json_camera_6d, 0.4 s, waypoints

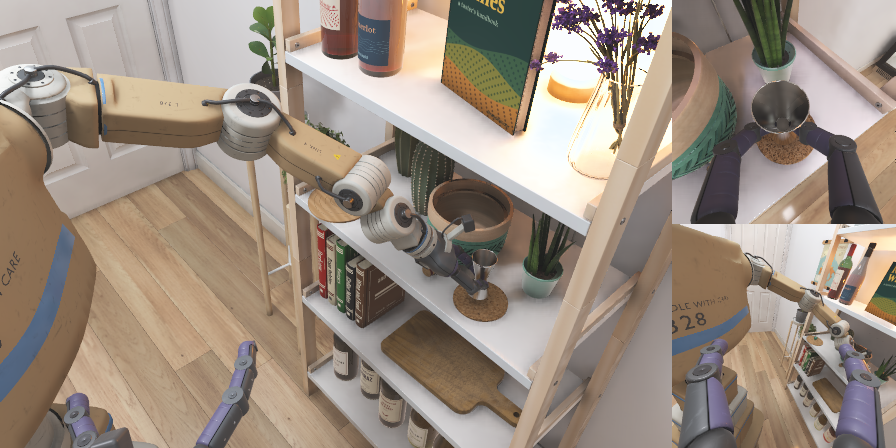R -146 134 497, -22 -51 83, 96 -28 9, 126, tips 0 -74 146, 0 74 147. L 255 97 1046, 74 44 52, 14 65 -75, 13, tips 0 14 145, 0 -16 146. Camera 826, -1 -75 -66
{"right": {"position": [-0.146, 0.134, 0.497], "rotation": [-0.192, -0.815, -0.547, 0.955, -0.282, 0.085], "gripper": 0.126, "thumb": [0.000, -0.074, 0.146], "index": [0.000, 0.074, 0.147]}, "left": {"position": [0.255, 0.097, 1.046], "rotation": [0.662, -0.621, -0.420, 0.136, 0.651, -0.747], "gripper": 0.013, "thumb": [0.000, 0.014, 0.145], "index": [0.000, -0.016, 0.146]}}

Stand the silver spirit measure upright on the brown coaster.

{"right": {"position": [-0.146, 0.133, 0.497], "rotation": [-0.193, -0.814, -0.548, 0.955, -0.283, 0.084], "gripper": 0.126, "thumb": [0.000, -0.074, 0.146], "index": [0.000, 0.074, 0.147]}, "left": {"position": [0.260, 0.102, 1.049], "rotation": [0.655, -0.625, -0.425, 0.136, 0.651, -0.747], "gripper": 0.000, "thumb": [0.000, 0.000, 0.139], "index": [0.000, 0.005, 0.136]}}
